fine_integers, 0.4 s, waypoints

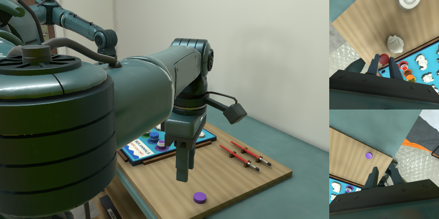R 329 -359 135, 0 0 -100, -77 -64 0, 33. L 385 208 96, 0 1 -100, 71 -70 0, 27. Base. Camera 71 -711 431, 48 80 -38, 86 -51 1
32870,-35864,13524,28426,-13351,28,3272,38510,20762,9594,-28946,-12075,-10,2714,0,0,0

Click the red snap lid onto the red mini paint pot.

32874,-35874,13512,28435,-13356,22,3272,41571,12598,8750,-28999,-12095,-37,1773,-5,-6,0
